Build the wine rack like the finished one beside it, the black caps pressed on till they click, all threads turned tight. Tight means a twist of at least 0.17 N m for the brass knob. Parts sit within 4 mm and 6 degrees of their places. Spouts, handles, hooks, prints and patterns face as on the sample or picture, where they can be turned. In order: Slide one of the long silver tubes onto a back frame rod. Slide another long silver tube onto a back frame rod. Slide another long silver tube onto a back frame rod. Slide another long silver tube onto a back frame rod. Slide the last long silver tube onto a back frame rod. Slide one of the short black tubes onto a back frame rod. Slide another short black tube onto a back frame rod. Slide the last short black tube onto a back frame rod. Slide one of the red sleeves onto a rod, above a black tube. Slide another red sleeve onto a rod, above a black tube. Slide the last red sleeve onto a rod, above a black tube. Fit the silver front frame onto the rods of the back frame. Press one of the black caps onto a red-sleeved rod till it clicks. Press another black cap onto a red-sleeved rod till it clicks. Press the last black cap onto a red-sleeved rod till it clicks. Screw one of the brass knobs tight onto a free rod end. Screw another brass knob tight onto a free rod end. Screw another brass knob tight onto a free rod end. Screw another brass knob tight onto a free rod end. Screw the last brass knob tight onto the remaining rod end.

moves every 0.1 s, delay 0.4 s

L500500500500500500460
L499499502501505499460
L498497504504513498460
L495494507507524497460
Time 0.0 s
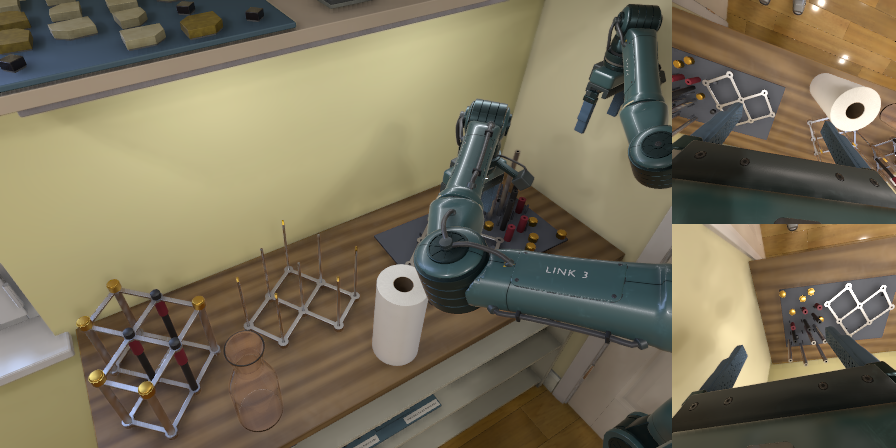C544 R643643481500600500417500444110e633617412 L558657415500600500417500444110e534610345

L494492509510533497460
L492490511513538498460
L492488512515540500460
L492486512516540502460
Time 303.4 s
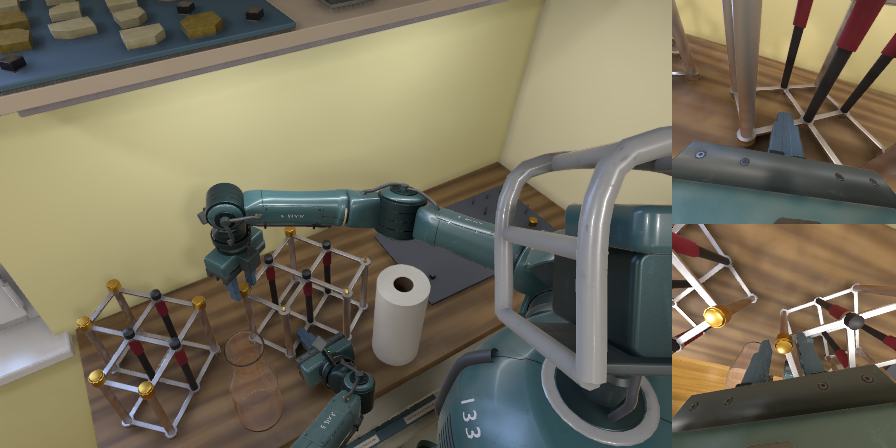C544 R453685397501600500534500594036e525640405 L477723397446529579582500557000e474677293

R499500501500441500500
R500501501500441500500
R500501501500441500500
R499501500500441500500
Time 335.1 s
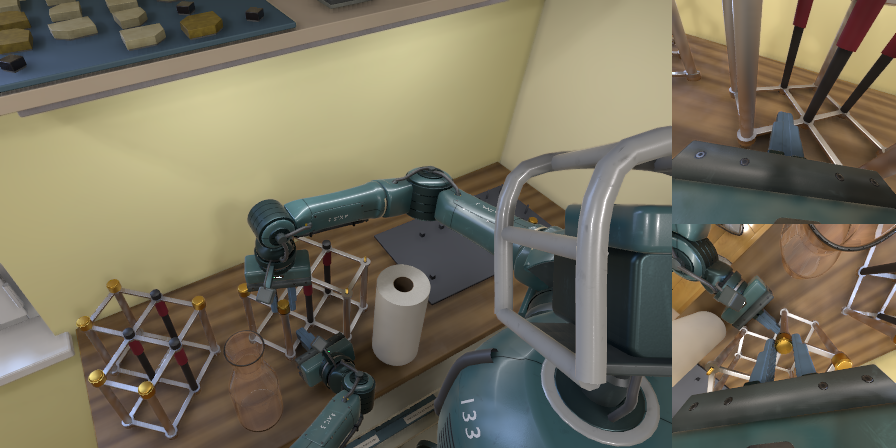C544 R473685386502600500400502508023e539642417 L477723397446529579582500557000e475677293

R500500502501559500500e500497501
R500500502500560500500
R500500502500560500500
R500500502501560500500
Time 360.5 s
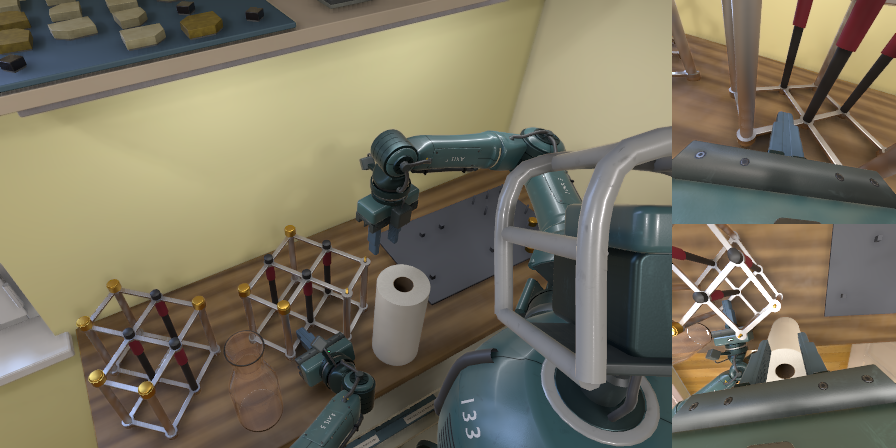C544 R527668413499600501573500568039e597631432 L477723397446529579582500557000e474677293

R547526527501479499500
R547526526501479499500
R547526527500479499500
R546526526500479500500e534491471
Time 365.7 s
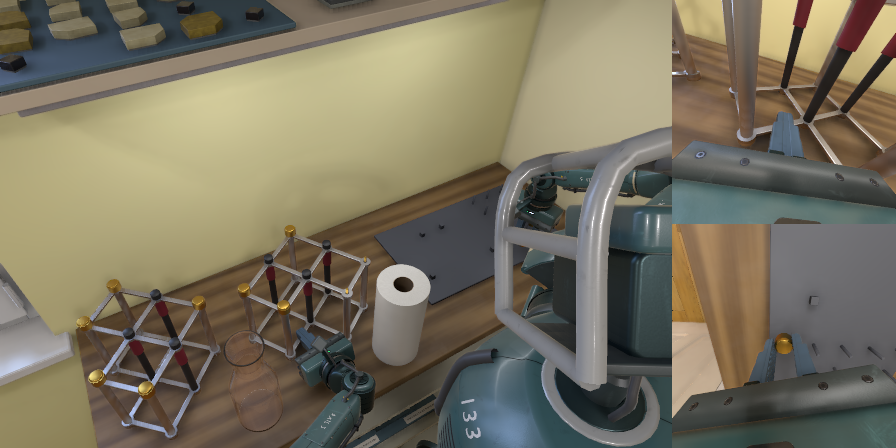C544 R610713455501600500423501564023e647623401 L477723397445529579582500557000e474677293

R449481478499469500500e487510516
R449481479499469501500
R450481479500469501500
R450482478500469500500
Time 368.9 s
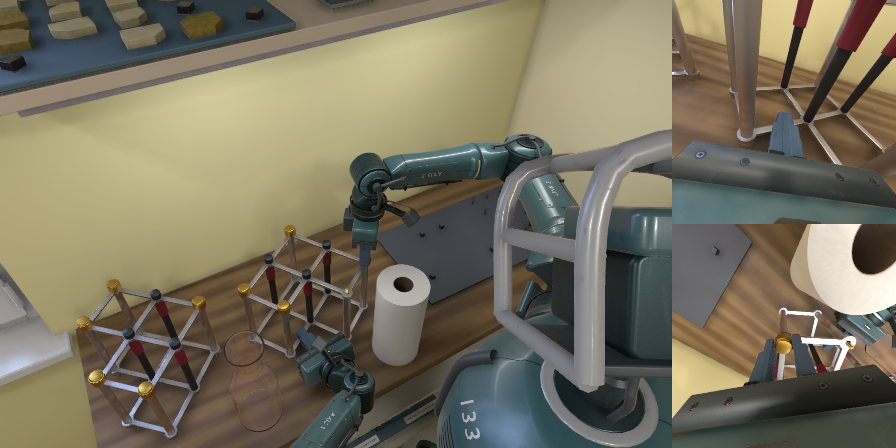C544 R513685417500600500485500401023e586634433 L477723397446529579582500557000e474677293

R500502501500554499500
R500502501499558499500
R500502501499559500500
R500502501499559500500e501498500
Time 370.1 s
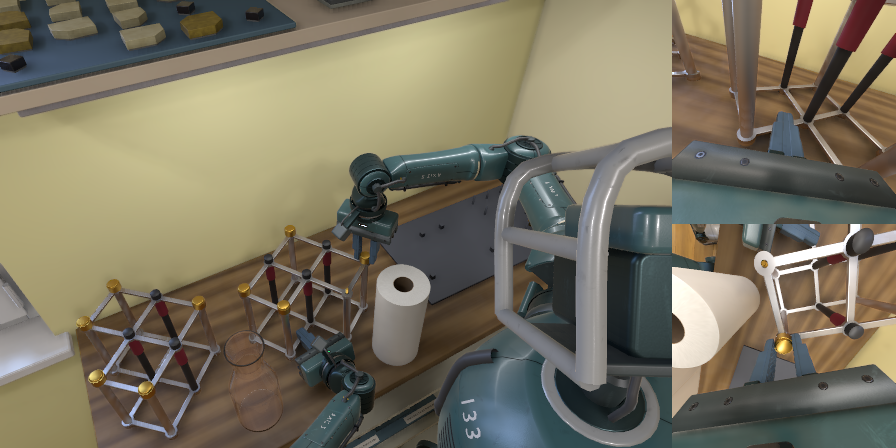C544 R514685417501600500419501559022e585635433 L477723397446529579582500557000e474677293

R498501501499558500500
R498501501500558501500
R498501501500559501500
R498501501500559501500e500499500
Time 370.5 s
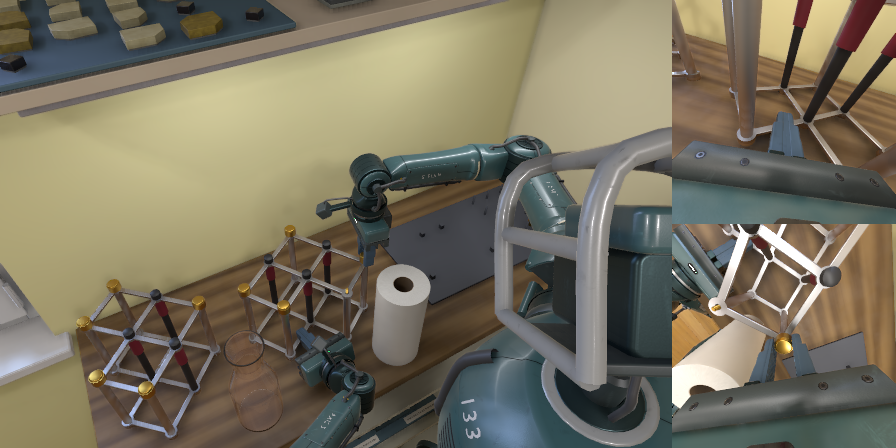C544 R514685417501600500490500600022e585635433 L477723397446529579582500557000e474677293

R498501502500559500500
R498501502500559501500
R499501502500559501500
R499501502500559501500
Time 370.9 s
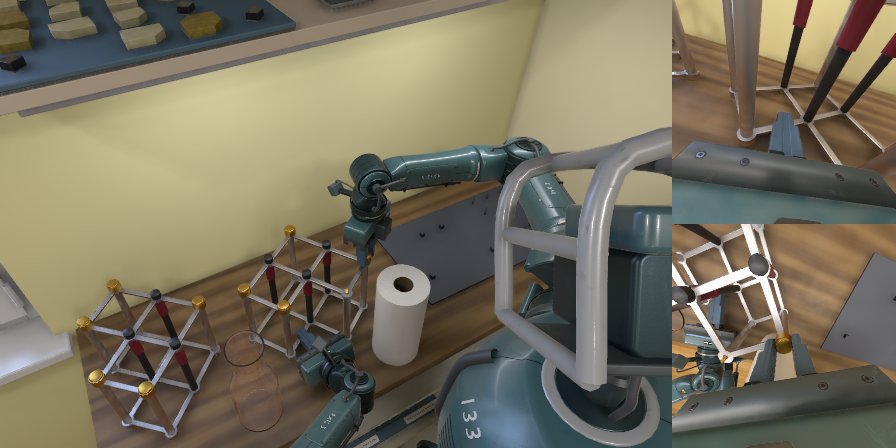C544 R514685417501600500567499575022e585636433 L477723397446529579582500557000e474677293

R499501502500559501500e501498500
R499501502499558501500
R499501502500557501500
R499501502500552500500
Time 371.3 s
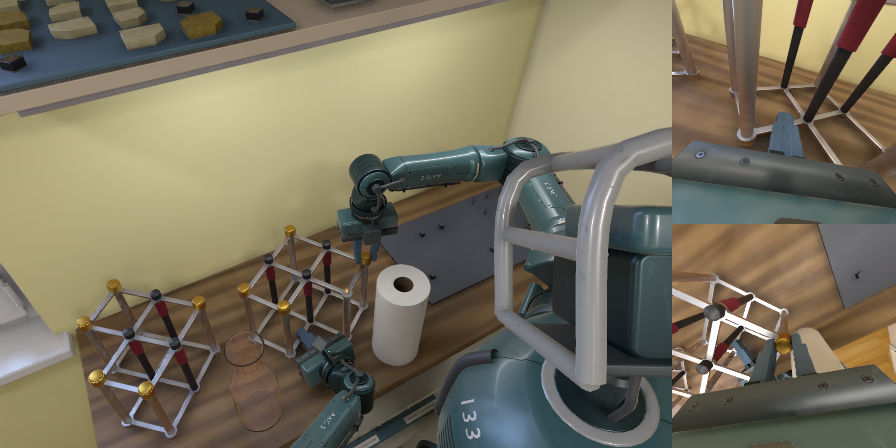C544 R513685417501600500600499500022e585636433 L477723397446529579582500557000e474677293

R499501502500542500500
R500501502500525500500
R500501502500510500500
hold
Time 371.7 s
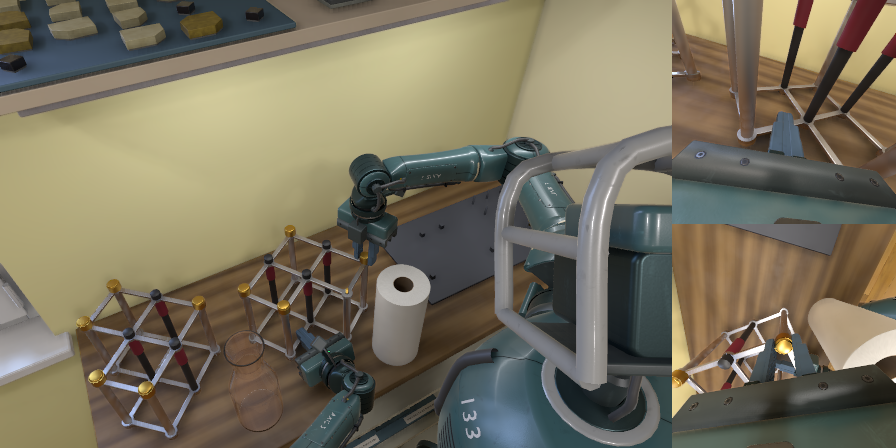C544 R513685417501600500570499429022e585636433 L477723397445529579582500557000e475677293

hold
R500500502500499500513
R500500502500497500500
R499499501500486500500
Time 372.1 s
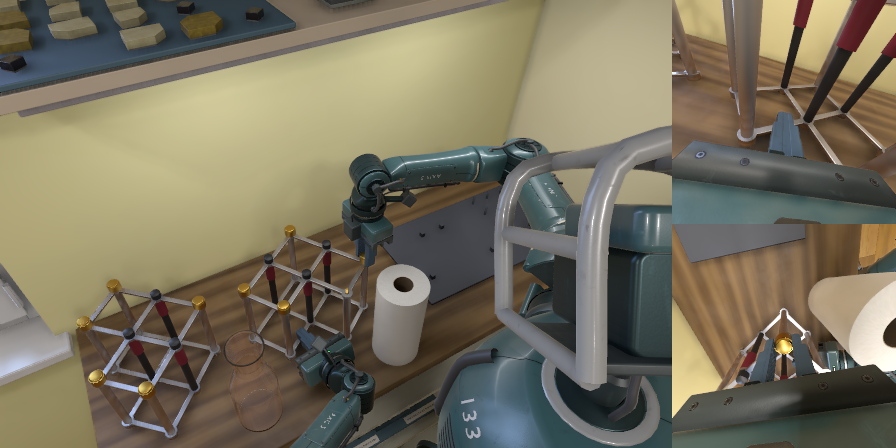C544 R513685417501600500552499415022e585636433 L477723397446529579582500557000e475677293

R499500500500473500500
R499500500500458500500e499498500
R500501500500447500500
R500501501500442500500
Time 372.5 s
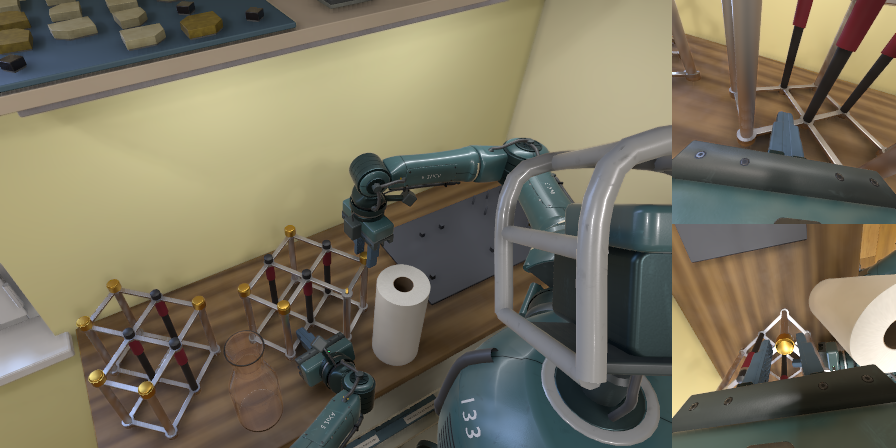C544 R513685417501600500555499416035e585636433 L477723397446529579582500557000e475677293

R500501501500441500500
R499501501500442500500e499498500
R499501500500442500500
R499500500501442500500
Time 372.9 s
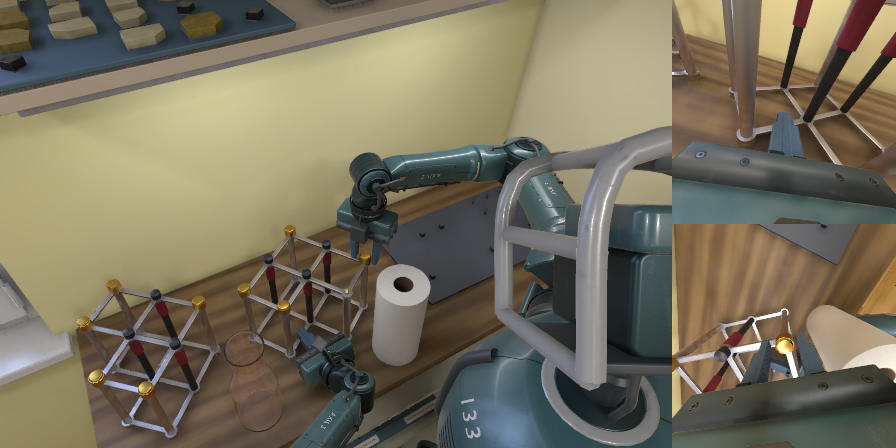C544 R513685417501600500597499475035e585636433 L477723397446529579582500557000e474677293

R499500500500441500500
R499501501500441500500
R500501501500441500500
R500501501500442500500e500497500
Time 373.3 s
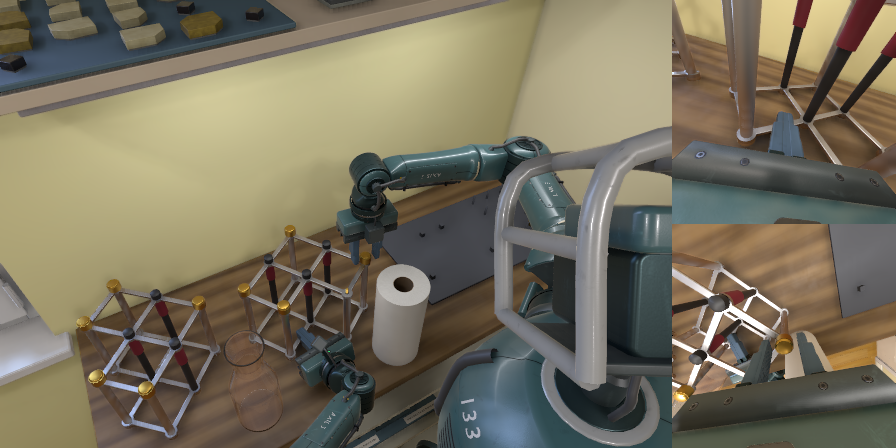C544 R513685417501600500584499554035e585635433 L477723397446529579582500557000e474677293

R500501501500441500500
R499501501500441500500
R499501500500441500500
R499500500500441500500
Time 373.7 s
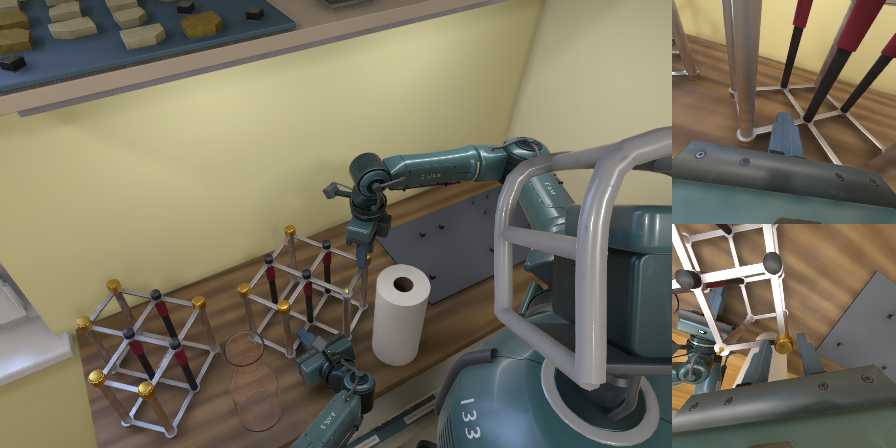C544 R513685417501600500516500599035e585635433 L477723397445529579582500557000e474677293

R499500501500442500500
R500501501500441500500e500498500
R500501501500442500500
R499501500500442500500
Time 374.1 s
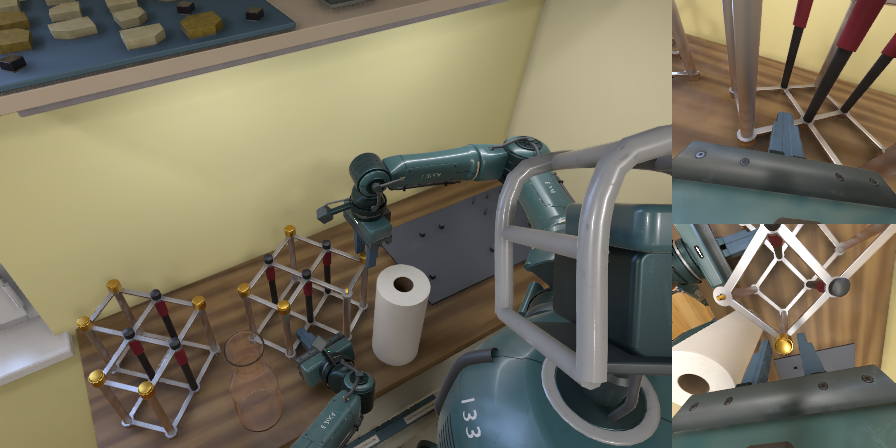C544 R513685417501600500446501584035e585635433 L477723397445529579582500557000e475677293

R499501500500441500500
R499501501500441500500
R500500501500441500500e500498500
R500501501500442500500
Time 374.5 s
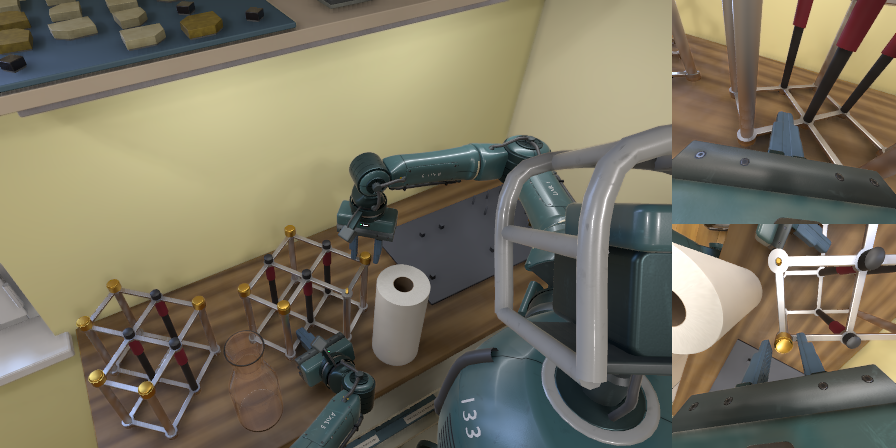C544 R513685417501600500400501506035e585635433 L477723397445529579582500557000e475677293

R499501500500443500500
R499501501500452500500
R499500501500462500500
R500501501500478500500
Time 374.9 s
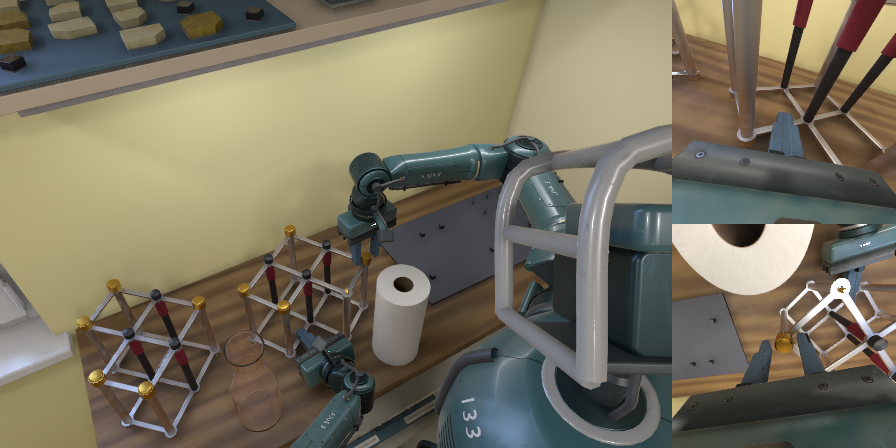C544 R513685417501600500429500429035e585635433 L477723397445529579582500557000e475677293

hold
hold
hold
R499500500500500500482
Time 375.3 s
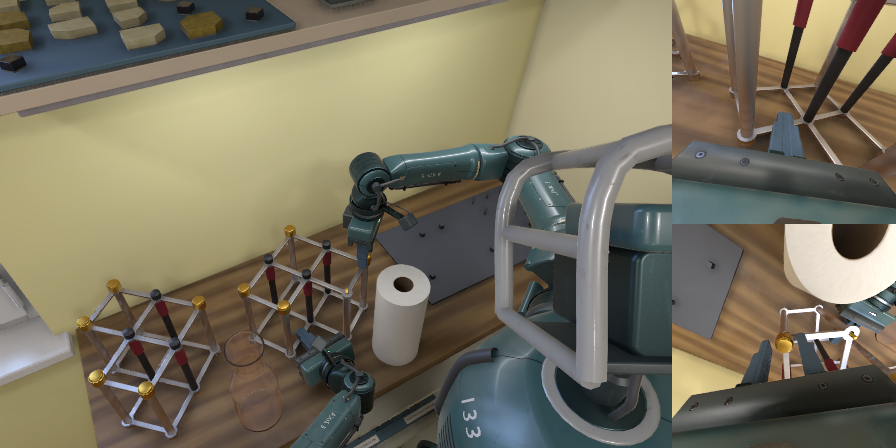C544 R513685417501600500476500403035e585635433 L477723397445529579582500557000e475677293

hold
hold
hold
hold
hold
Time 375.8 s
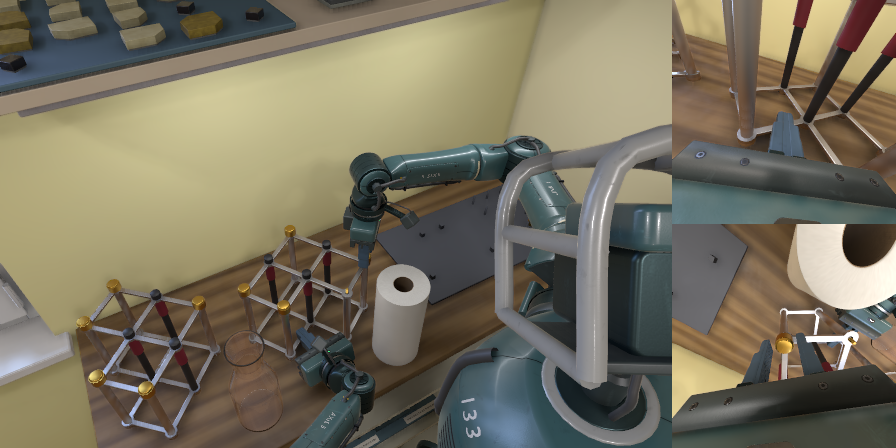C544 R513685417501600500477500403029e585635433 L477723397446529579582500557000e475677293

R500501501500508500493
R500501501500520500504
R500501501500535500500e499497500
R500501501500548500500
R500501501500556500500
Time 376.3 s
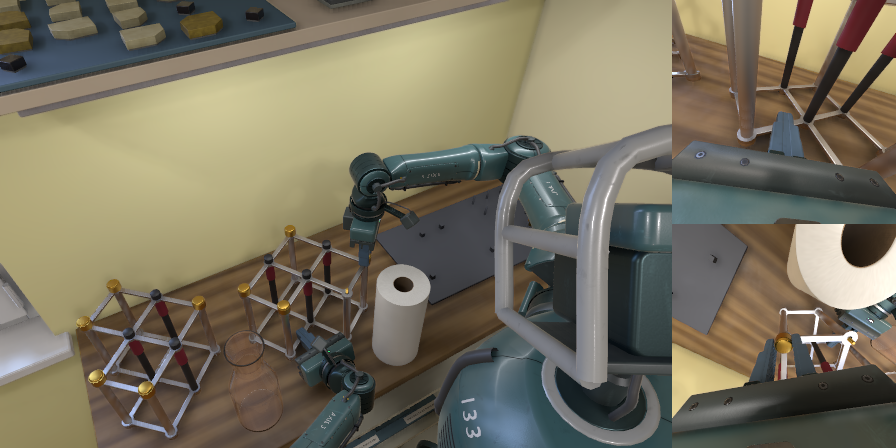C544 R513685417501600500476500403023e585635433 L477723397446529579582500557000e475677293

R500501501500559500500
R499501501499559500500
R499501501499559500500
R499501501499558500500e500499500
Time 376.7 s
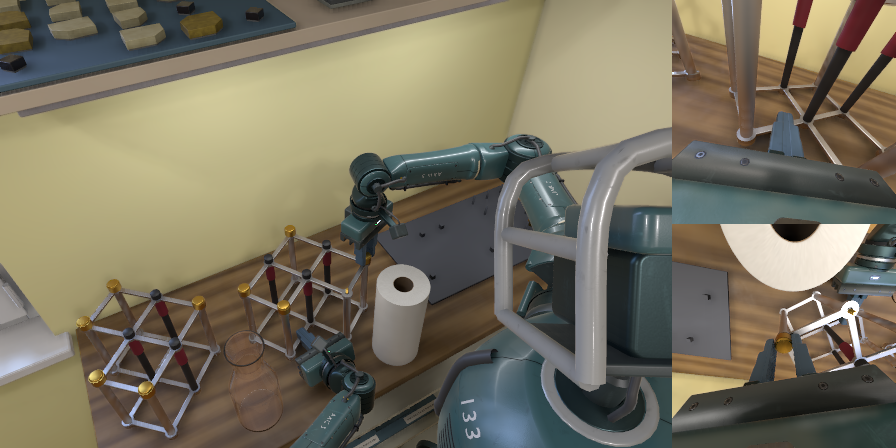C544 R513685417501600500422500437023e585635433 L477723397446529579582500557000e474677293

R499501501500559500500
R499501501500559500500
R499501501500558500500
R499501501500558500500
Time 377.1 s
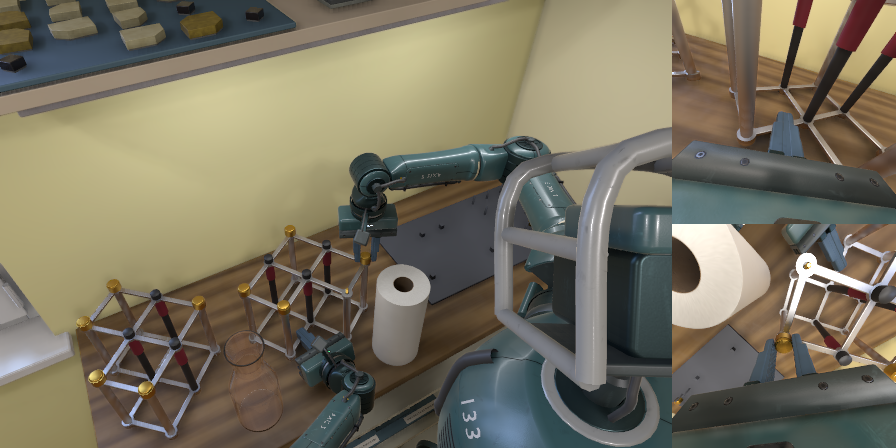C544 R513685417501600500401501515023e585635433 L477723397446529579582500557000e474677293

R499501501500559500500e500499500
R499501501500559500500
R499501501499559500500
R499501501499559500500
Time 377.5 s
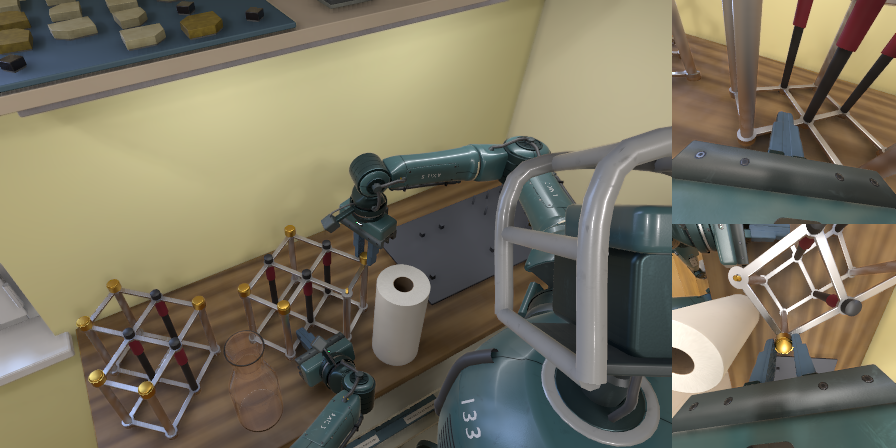C544 R514685417501600500445501583023e585636433 L477723397446529579582500557000e474677293

R499500501500559500500e502498501
R499500501500559500500
R499500501500558500500
R499500501500558500500
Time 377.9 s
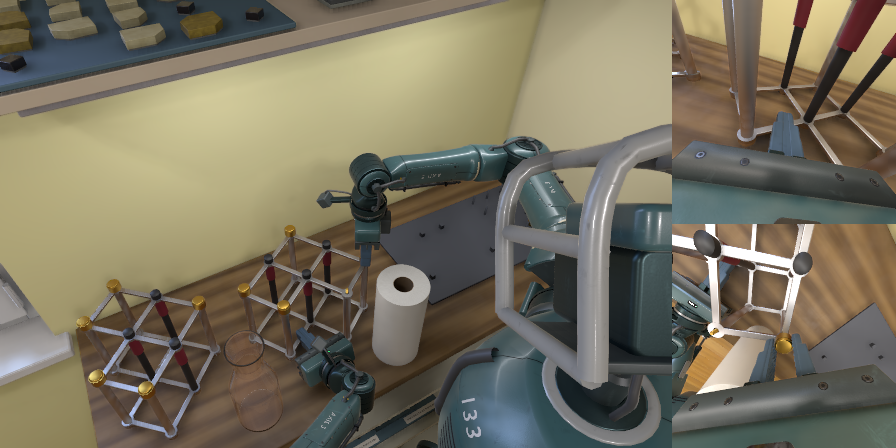C544 R514685417501600500525500597023e585636433 L477723397445529579582500557000e475677293

R499500501500559500500
R499500501500559500500
R499500501500559500500e500498500
R499500501500558500500
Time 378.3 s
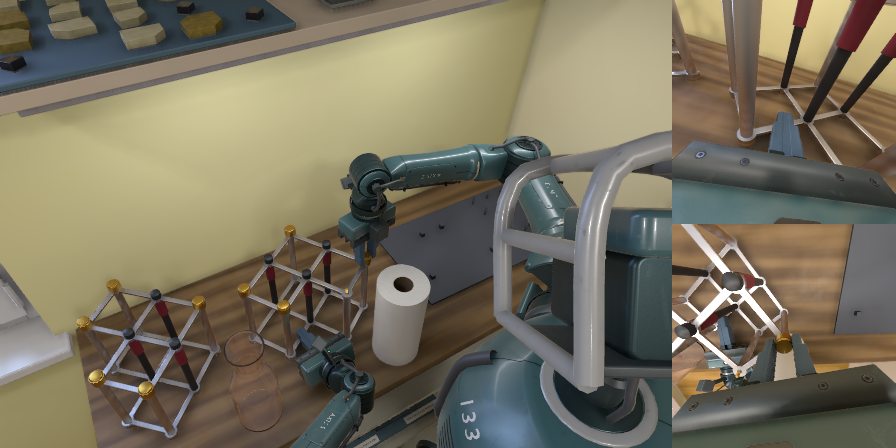C544 R513685417501600500589499546023e585635433 L477723397446529579582500557000e474678293

R499500501500559501500
R499500501500554501500
R499500501500544500500
R500500501500529500500
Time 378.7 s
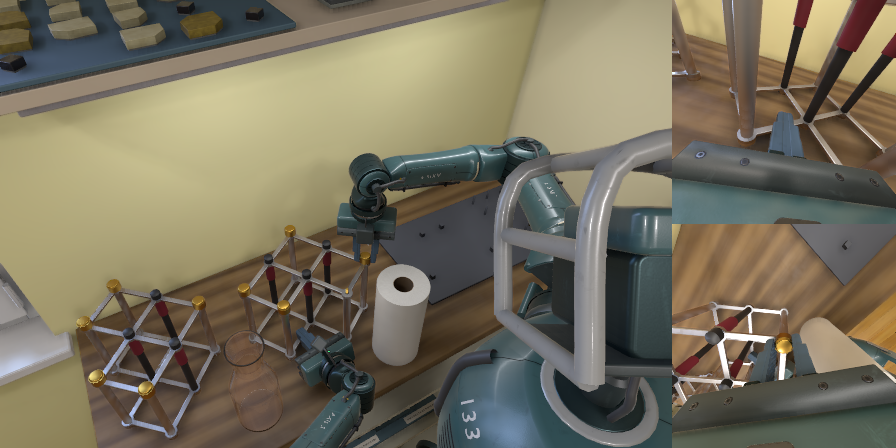C544 R513685417501600500594499465023e585635433 L477723397446530578582500557000e474677293

R500500501500514500500
hold
hold
R499500501500500500513
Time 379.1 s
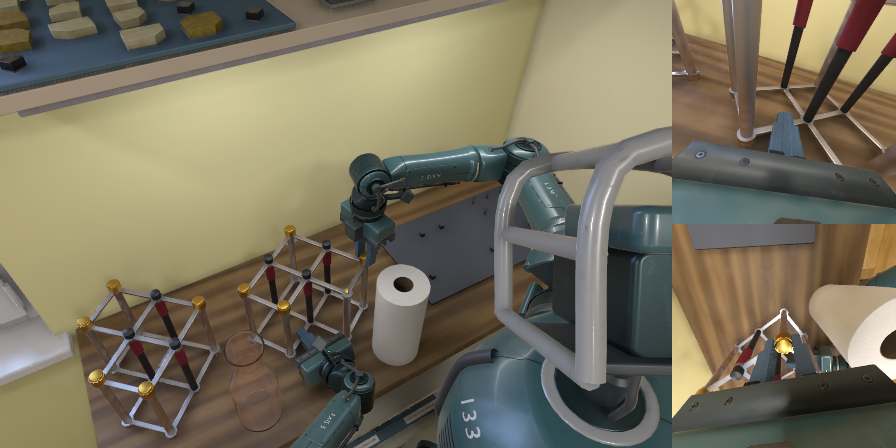C544 R513685417501600500555500417023e585636433 L477723397446529579582500557000e474677293

hold
hold
hold
R500501501500497500500
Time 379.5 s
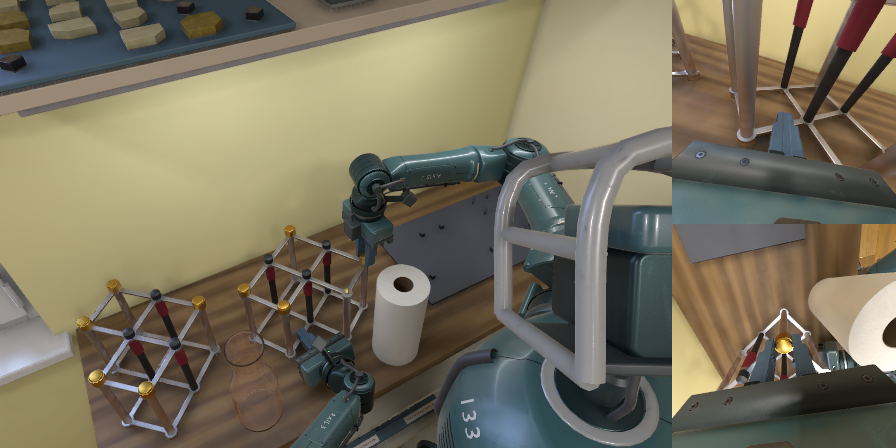C544 R513685417501600500552500415023e585636433 L477723397446529579582500557000e474677293

R500501501500486500500
R500501500500473500500
R499501500500458500500
R499501500500448500500e499497500
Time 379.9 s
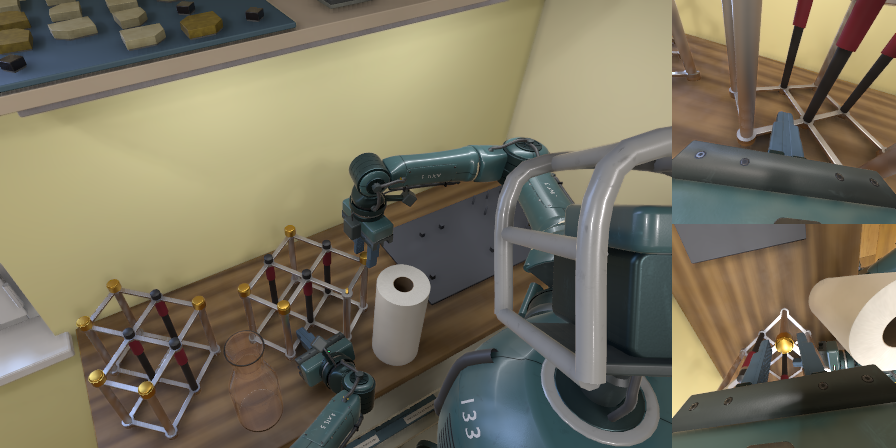C544 R513685417501600500552500415036e585636433 L477723397446529579582500557000e474677293

R499501501500443500500
R500500501500441500500
R500501501500441500500
R500501501500441500500
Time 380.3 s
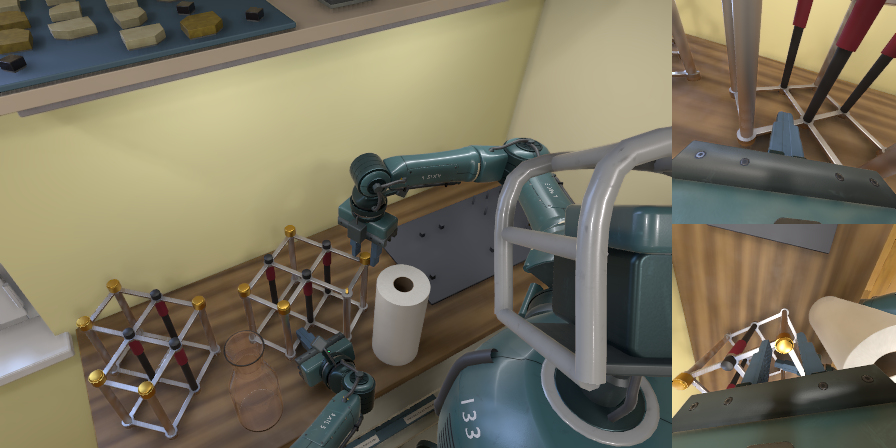C544 R513685417501600500589500455036e585636433 L477723397446529579582500557000e474677293

R499501501501441500500
R499501501501442500500e499497500
R499501500500441500500
R499500500500441500500
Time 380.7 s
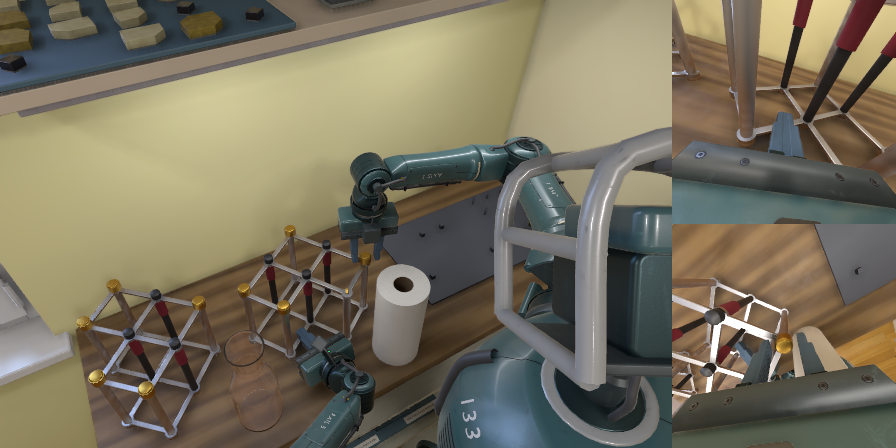C544 R514685417500600499593500536036e586636433 L477723397446529579582500557000e474677293

R500501500500442500500
R500501501501441500500
R499501501500441500500
R499500501500442500500
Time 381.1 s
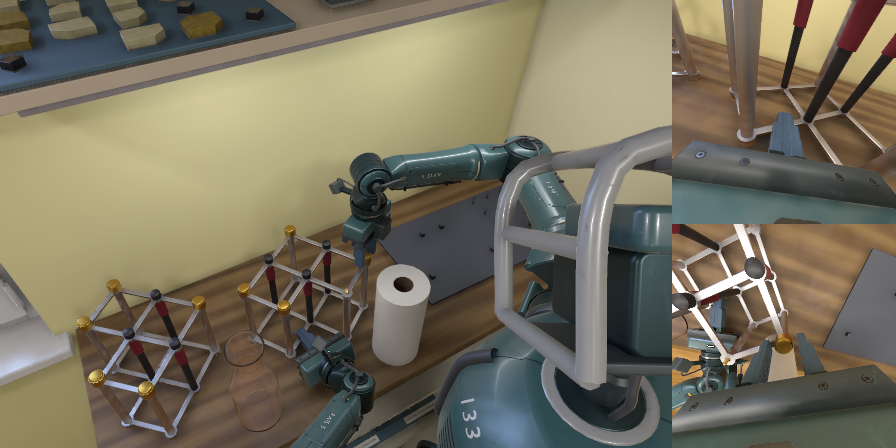C544 R513685417501600500545500589036e585635433 L477723397445529579582500557000e474677293

R499500500500442500500e498496500
R500501500501441500500
R499501501501441500500
R500501501500441500500
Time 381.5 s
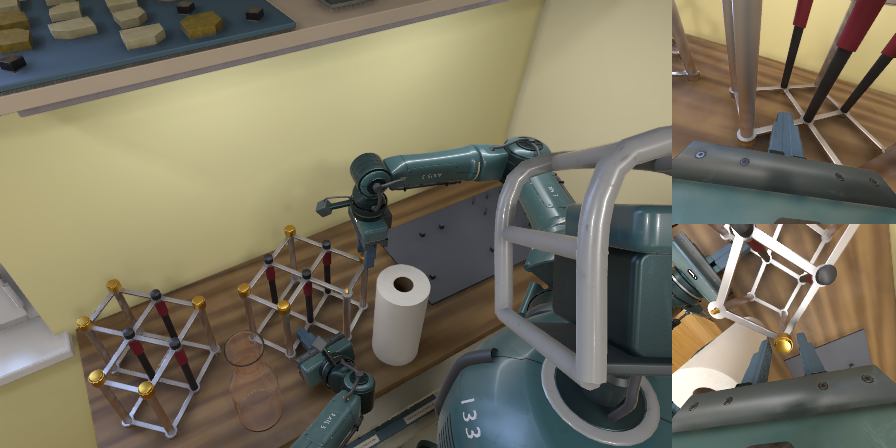C544 R513685417500600500455501589036e585636433 L477723397446529579582500557000e474677293

R499500501500442499500
R500501501500442499500
R499501500500441500500
R499501500500442500500e500498500
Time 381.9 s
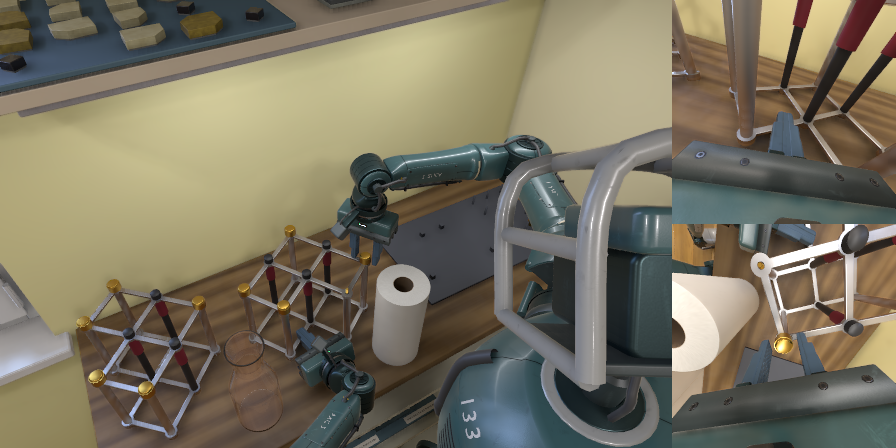C544 R513685417500600500403500526036e586635433 L477723397446529579582500557000e474677293

R499500501500442500500
R499501501500443500500
R500501501500451500500
R500501500500462500500
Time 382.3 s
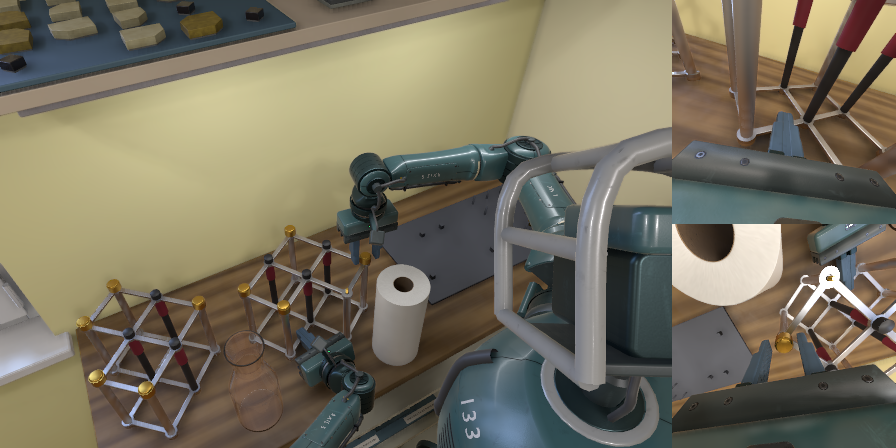C544 R513685417501600500416500446036e585635433 L477723397445529578582500557000e474677293

R500501500500479500500
R499501501500492500500
hold
hold
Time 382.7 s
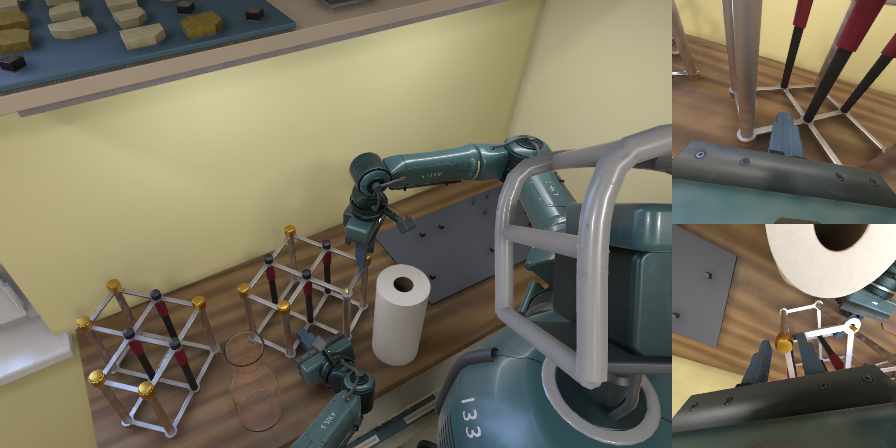C544 R513685417501600500470500405036e586635433 L477723397445529579582500557000e475677293

R500500500500500500482
hold
hold
R499501501
hold
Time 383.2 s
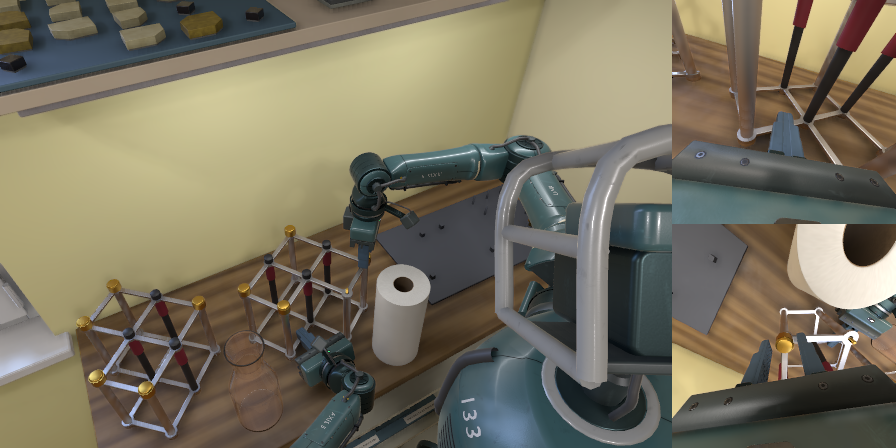C544 R513685417501600500477500403036e586635433 L477723397446529579582500557000e475677293

hold
R499501501500503500493
R499501501500514500504
R499501501500527500500
R499501502500542500500e498496500
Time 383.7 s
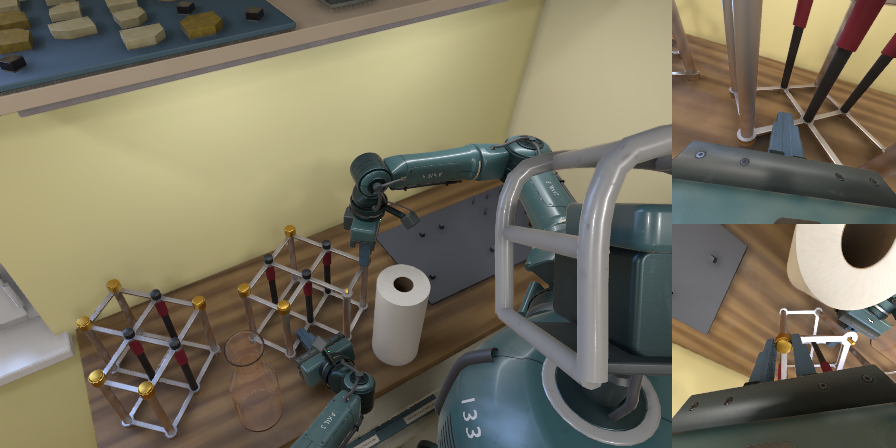C544 R514685417500600500477500403023e586635433 L477723397446529579582500557000e475677293

R499501502500552500500
R499501502500557500500
R499501502499559500500
R499501502499559500500
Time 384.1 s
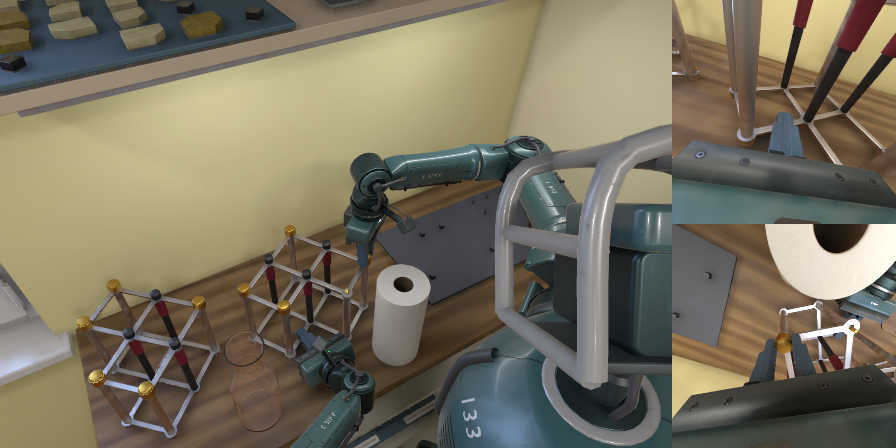C544 R514685417500600500445500417023e586634433 L477723397446529579582500557000e475677293

R499501502499559500500
R499501502500559500500
R499501502500559500500
R499501502500559500500e499497500
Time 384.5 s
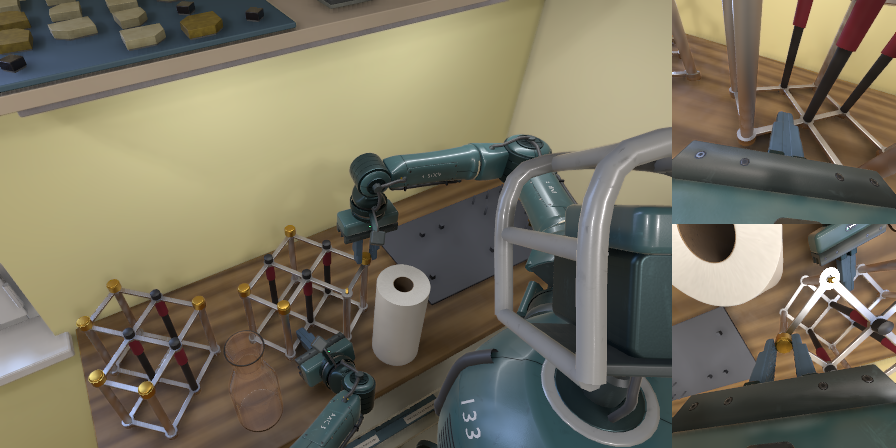C544 R513685417501600500401501484023e585635433 L477723397446529579582500557000e474677293

R499501502500559500500
R499501502500559500500
R500501502500559500500
R500501502500559500500
